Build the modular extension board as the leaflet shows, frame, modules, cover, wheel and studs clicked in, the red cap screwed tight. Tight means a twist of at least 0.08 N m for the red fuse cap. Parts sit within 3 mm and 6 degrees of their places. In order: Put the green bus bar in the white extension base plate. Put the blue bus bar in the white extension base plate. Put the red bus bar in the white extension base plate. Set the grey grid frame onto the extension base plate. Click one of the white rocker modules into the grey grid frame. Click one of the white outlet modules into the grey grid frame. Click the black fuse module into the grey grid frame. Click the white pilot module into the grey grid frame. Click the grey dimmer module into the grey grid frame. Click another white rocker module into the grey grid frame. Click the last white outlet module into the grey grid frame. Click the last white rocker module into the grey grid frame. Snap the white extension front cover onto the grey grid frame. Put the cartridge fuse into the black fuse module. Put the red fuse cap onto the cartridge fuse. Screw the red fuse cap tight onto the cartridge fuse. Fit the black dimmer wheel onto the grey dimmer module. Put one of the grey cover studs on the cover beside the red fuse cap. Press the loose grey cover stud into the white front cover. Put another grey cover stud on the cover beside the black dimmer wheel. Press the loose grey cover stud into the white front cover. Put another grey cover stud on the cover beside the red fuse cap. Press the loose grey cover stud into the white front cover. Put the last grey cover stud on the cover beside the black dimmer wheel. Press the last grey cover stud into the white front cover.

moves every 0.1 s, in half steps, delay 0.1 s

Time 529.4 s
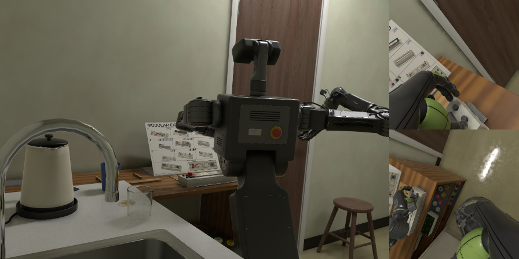C508 R628553692407534488527588539096t515488623i521606624m504606625r487607622l472604602e691535618 L560617744496599515518516403053t516489625i524421626m506421626r490459566l478461560e494554691

L489416449491500498500t499495500m500499500e472450503
L487414431487500496500e474452501
L486416423485500497500
L487428429486500499500
L489440441487500498500
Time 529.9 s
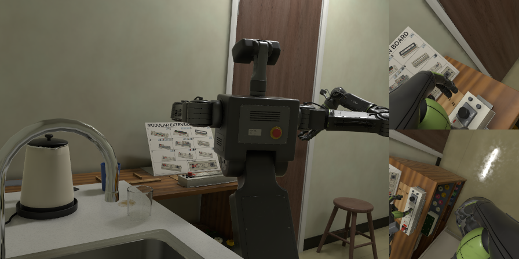C508 R628552692407534488527588540096t515488623i521606624m504606625r487607622l472604602e691536618 L558597731499600507519507402061t515491624i524416626m506416625r490459566l478461560e487543691

L492458459490500500500
L494476477
L496488491496500501500
hold
hold
